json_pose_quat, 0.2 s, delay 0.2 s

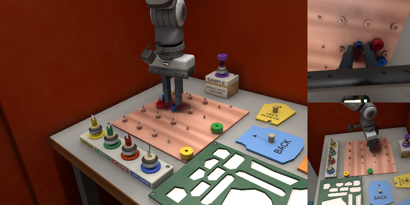R 662 -111 39, 0 0 -100, 34 94 0, 22. Base. Camera 7 -243 368, 86 25 -45, 23 -97 -9
{"arm": {"position": [0.662, -0.111, 0.039], "rotation": [0.000, 0.172, 0.985, 0.002], "gripper": 0.022}, "base": [0.000, 0.000, 0.000]}

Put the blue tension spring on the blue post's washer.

{"arm": {"position": [0.663, -0.110, 0.024]}, "base": [0.000, 0.000, 0.001]}
